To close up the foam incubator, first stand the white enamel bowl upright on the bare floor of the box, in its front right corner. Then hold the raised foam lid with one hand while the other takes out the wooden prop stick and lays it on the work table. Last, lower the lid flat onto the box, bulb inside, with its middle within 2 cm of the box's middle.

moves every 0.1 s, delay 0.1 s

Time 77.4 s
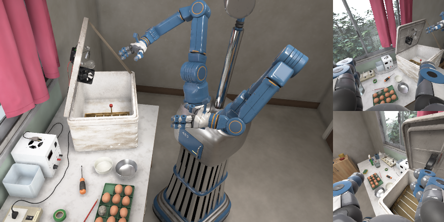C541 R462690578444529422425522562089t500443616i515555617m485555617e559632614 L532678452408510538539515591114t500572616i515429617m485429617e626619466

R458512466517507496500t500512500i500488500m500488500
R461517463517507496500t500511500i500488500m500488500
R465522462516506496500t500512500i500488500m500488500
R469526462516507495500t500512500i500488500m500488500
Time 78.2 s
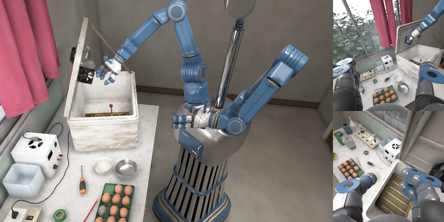C541 R432709547440568457440498580044t500466616i515532617m485532617e524621578 L532678452408510538539515591114t500572616i515429617m485429617e626619466

R486538461514509496500t500506498i500495499m500495499
R490540463513510496500t500511496i500491497m500491497
R493541463512511497500t500500501i500500501m500500501
R495542463511511497500t500504499i500496499m500496499
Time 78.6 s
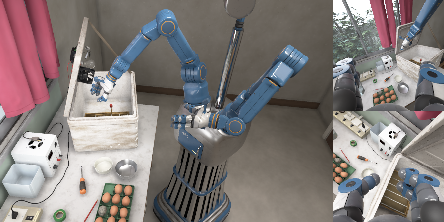C541 R426726530442579480451485586029t500475613i515526616m485526616e512626550 L532678452408510538539515591114t500572616i515429617m485429617e626619466

R497542464510512498500t500495503i500503502m500503502
R499544467508513498500
R501545468506513498500
R503547471504514497500
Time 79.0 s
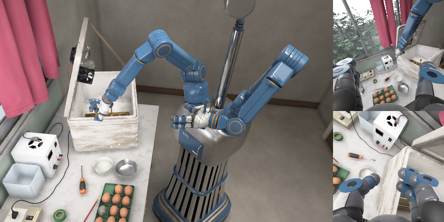C541 R425745515444582502466475591032t500472616i515527617m485527617e506639524 L532678452408510538539515591114t500572616i515429617m485429617e626619466

R506549473503514496500t500499500
R507550476501514495500
R508550478499513494500
R508550480497512493500e483542490
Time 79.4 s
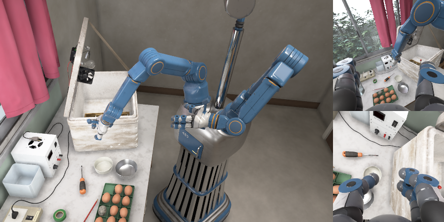C541 R427767503451586516485473595034t500471616i515528617m485528617e498656514 L532678452408510538539515591114t500572616i515429617m485429617e626619466

R508550481495512493500
R507551481493511493500
R506551481491510493500
R506549481490509493500
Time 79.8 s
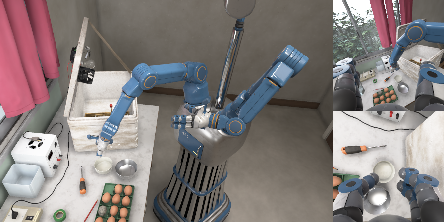C541 R430789494464592516499482598035t500471616i515528617m485528617e490676511 L532678452408510538539515591114t500572616i515429617m485429617e626620466

R505545482490509493500
R504535486491507495500
R503524491493504497500
R501511496
